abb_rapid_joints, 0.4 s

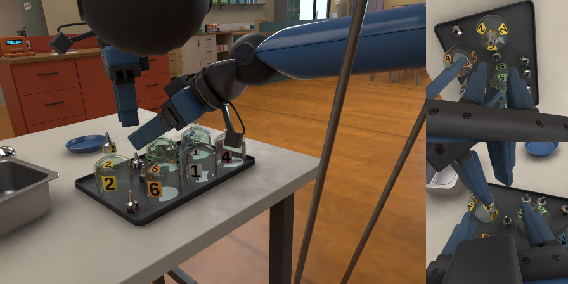R joints -45 3 80 18 -27 -21, 446 196 109, 49 69 -54, 82 -58 0, 72. L joints 2 6 99 0 -106 -87, 471 228 135, 0 0 -100, 100 8 0, 32. Torso joints 802. Base. Camera -109 254 282, 90 -28 -34, -32 -95 -5
T_ROB_R: MoveAbsJ [-45.1,2.9,80.0,17.8,-27.3,-21.3], vmax, fine, tool0;
T_ROB_R: g_MoveTo 72.1;
T_ROB_L: MoveAbsJ [1.8,6.3,99.0,-0.2,-105.6,-87.3], vmax, fine, tool0;
T_ROB_L: g_MoveTo 31.9;
Set_torso [802.0];
Set_base [0.0,0.0,0.0];

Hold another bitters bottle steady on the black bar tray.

T_ROB_R: MoveAbsJ [-47.8,-0.4,83.1,-22.4,-26.8,26.5], vmax, fine, tool0;
T_ROB_L: MoveAbsJ [-5.8,10.8,90.9,0.1,-101.9,-44.3], vmax, fine, tool0;
Set_base [0.1,-0.1,0.0];
